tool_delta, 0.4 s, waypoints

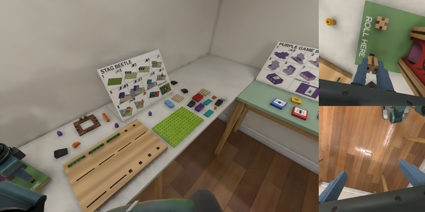R 439 304 44, 0 100 1, -96 -1 27, 110. L -476 511 206, 0 100 1, -92 0 40, 19. Base. Camera 585, 0 66 75, 100 0 0

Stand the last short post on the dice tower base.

R500500500501501500500 L500500510500500500481 B500500500
